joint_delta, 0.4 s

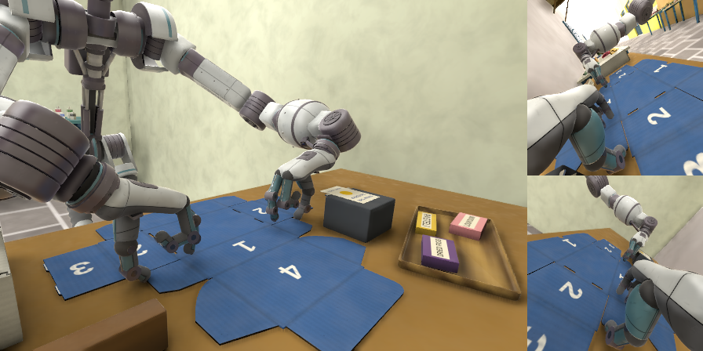R joints 72 24 -34 59 87 -84 -79, 825 -155 21, 0 20 -98, -2 98 20, 39, tips 21 17 145, 22 99 146, 8 54 93. L joints 76 30 -50 61 101 -74 -77, 819 143 22, 0 -21 -98, -1 98 -21, 40, tips 21 -16 145, 22 -99 146, 8 -55 93. Torso joints 467. Base. Camera 1241 -357 276, -69 68 -24, 70 72 4

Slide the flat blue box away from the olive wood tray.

R499497501497504501498497t503503499i500500500m500500500 L498497503496505500495496t501496499m500500499 B483548471
